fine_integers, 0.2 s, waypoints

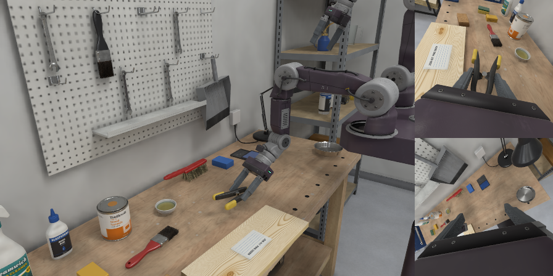R 377 -190 597, 39 17 -91, -29 -91 -29, 110. L 438 373 97, 24 73 -64, 95 -30 1, 58. Camera -130 1231 710, 60 -72 -35, -78 -63 -3
37720,-18971,59700,-28056,5089,-5222,11000,43795,37296,9731,-19825,-14632,-9474,5778

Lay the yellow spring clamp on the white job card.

37693,-18968,59708,-28059,5092,-5238,11000,39440,41060,9455,-19185,-15216,-9164,4811
